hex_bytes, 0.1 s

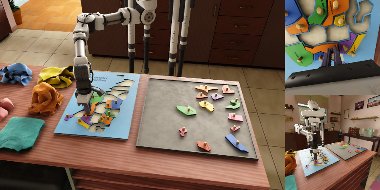R -260 817 865, -1 100 0, -11 -1 -99, 9. Base. Camera 1631, 0 64 77, 100 -1 0

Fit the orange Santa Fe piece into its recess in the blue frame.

80080180E800800800FF5800800800
